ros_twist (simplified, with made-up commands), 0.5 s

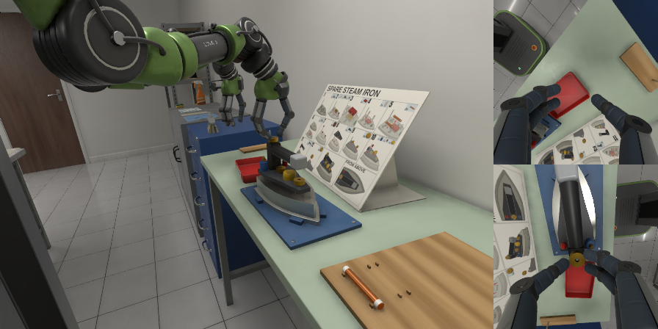R 532 59 178, 0 0 -100, -100 1 0, 21, tips 0 -18 144, 12 20 146, -12 20 146. L 511 319 175, 0 0 -100, 79 61 0, 45, tips 0 32 146, 12 -30 147, -12 -30 147. Base. Camera 235 -558 344, 31 89 -35, 93 -35 -8

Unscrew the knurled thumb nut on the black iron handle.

right_twist: {linear: {x: -0.001, y: -0.001, z: 0.003}, angular: {x: 0.00, y: 0.00, z: -0.05}}
right_gripper: {position: 0.027}
right_thumb: {thumb_x: 0.000, thumb_y: -0.001, thumb_z: 0.003}
right_index: {index_x: 0.000, index_y: -0.003, index_z: 0.002}
right_middle: {middle_x: 0.000, middle_y: -0.003, middle_z: 0.001}
left_twist: {linear: {x: 0.000, y: 0.000, z: 0.000}, angular: {x: 0.00, y: 0.00, z: 0.00}}
left_gripper: {position: 0.046}
left_thumb: {thumb_x: 0.000, thumb_y: 0.000, thumb_z: 0.000}
left_index: {index_x: 0.000, index_y: 0.000, index_z: 0.000}
left_middle: {middle_x: 0.000, middle_y: 0.000, middle_z: 0.000}
cmd_vel: {linear: {x: 0.000, y: 0.000}, angular: {z: 0.000}}
